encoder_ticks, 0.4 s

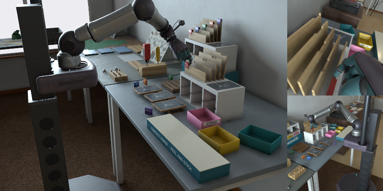R joints 22 66 67 84 79 -91 -23, 660 26 224, 41 0 -91, 0 -100 0, 29, tips 15 16 124, 15 77 125, 7 43 71, -10 41 62, -22 40 56. Torso joints 716. Base. Camera -104 -1332 630, 33 87 -36, 93 -36 -3
2304,2801,2805,3006,2942,1008,1781,29,15,16,124,15,77,125,7,43,71,-10,41,62,-22,40,56,716,0,0,2048

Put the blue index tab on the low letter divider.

2310,2755,2812,3055,2926,1024,1690,30,15,17,124,15,77,125,7,43,74,-10,40,65,-22,40,57,716,0,0,2048
